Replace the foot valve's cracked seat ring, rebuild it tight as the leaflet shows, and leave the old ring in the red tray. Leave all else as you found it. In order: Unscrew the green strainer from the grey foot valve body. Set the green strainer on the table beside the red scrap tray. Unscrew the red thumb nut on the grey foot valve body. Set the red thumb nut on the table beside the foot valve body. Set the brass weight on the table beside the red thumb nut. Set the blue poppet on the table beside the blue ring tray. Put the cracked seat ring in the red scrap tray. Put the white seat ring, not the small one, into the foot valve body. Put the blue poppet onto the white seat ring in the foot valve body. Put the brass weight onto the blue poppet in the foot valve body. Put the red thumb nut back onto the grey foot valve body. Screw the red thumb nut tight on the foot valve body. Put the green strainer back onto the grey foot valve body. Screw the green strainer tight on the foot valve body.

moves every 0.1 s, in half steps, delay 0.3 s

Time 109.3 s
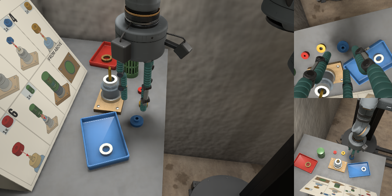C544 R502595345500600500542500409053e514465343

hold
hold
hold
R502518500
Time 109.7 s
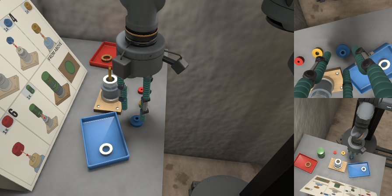C544 R502601345500600500542500409053e510469344

R500536500
R500548502
R500548500
R502538500
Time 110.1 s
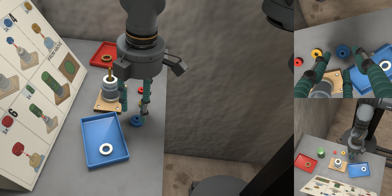C544 R502604345500600500542500409053e508472344

R500524500
R500510500
hold
hold
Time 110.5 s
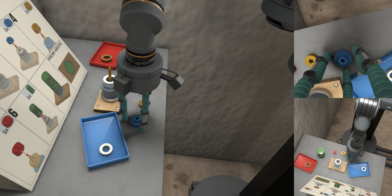C544 R502613345500600500542500409053e503480345

R500500500500500500473
hold
hold
hold
hold
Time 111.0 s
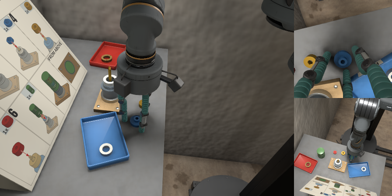C544 R502613345500600500542500409049e503480345

hold
hold
hold
hold
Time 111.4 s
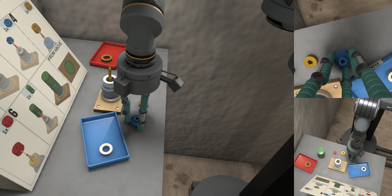C544 R502613345500600500542500409035e503481345

hold
R500486500
R500466500
R500438500
R500416500
R500402500
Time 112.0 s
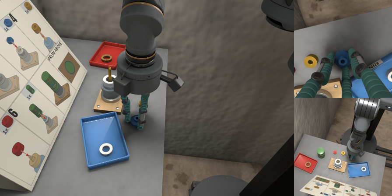C544 R502611345500600500542500409035e505477344

R500398502
R492402508
R481414518
R462442538
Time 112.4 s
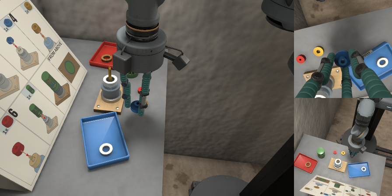C544 R502592345499600500542500409035e520460343

R445468556
R431488569
R431498569
R444506558
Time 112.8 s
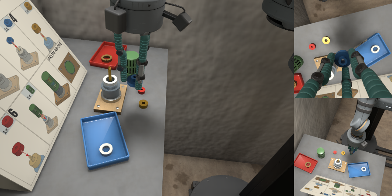C544 R497576351500600500542500409035e528454347

R460512544
R475518525
R489522510
R498516501
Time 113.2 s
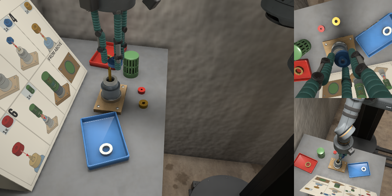C544 R484576365501600500542499409035e522460355

hold
hold
hold
R500508500
